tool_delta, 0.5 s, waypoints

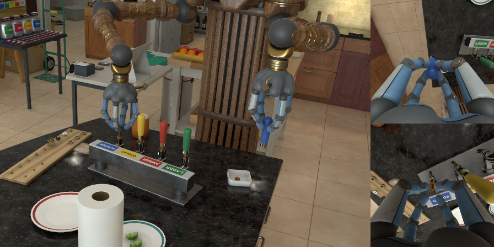R -205 683 1520, 0 100 1, -15 0 -99, 33, tips 0 -26 179, 27 0 179, 0 27 179, -27 0 179. L 296 500 1196, 0 100 0, -94 0 -34, 22, tips 0 21 178, 20 1 179, 0 -21 178, -21 0 178. Base. Camera 860, 3 40 92, 100 -8 0

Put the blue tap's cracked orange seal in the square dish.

R500501548500500500501t500500500i500500500m500500500r500500500 L500500500500500500485t498489494i485500492m499517491r518501490 B500500500
